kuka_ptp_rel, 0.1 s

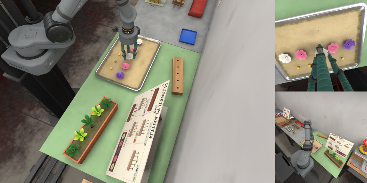R joints -26 -17 38 124 -5 20 7, 430 284 56, 1 1 -100, 51 -86 0, 49. Torso joints 778. Base. Camera 715 -353 871, -15 45 -88, 93 37 3

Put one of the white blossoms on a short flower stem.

PTP_REL {A1 2.26, A2 0.04, A3 -2.64, A4 2.18, A5 -0.23, A6 0.57, A7 -3.39}
GRIP(41.7)
